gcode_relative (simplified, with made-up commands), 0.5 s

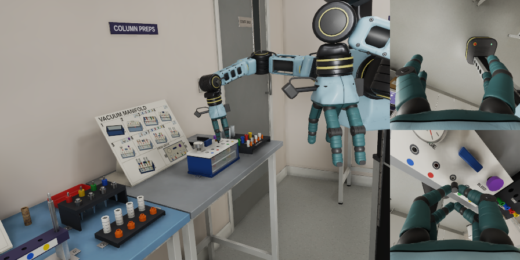R 483 -221 131, -15 -2 -99, 10 -100 1, 7, tips 19 -12 130, 19 11 131, -19 4 128, -19 -7 128. L 292 419 265, 0 0 -100, 0 -100 0, 112, tips 19 66 131, 19 -66 131, -19 -66 131, -19 66 131. Base. Camera 510 972 451, 7 -97 -23, -99 -5 -9

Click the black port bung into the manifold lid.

T1 G91 G1 X0.9 Y0.8 Z-2.4 A0.2 B-0.2 C0.0 S0.0
T2 G91 G1 X-0.4 Y-0.2 Z0.2
